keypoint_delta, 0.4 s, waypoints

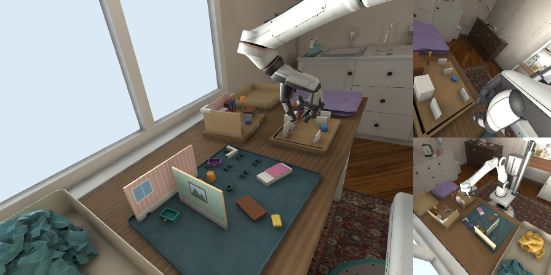R 278 332 691, 4 100 -2, 99 -5 -16, 18, tips 21 47 177, 33 86 178, 9 87 178, -14 57 94, -30 56 84. Base. Camera 486, -7 47 88, 99 14 0

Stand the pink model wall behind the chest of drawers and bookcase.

R420478468499500485505499521t500500500m500500500r500500500l500500500 B500500500
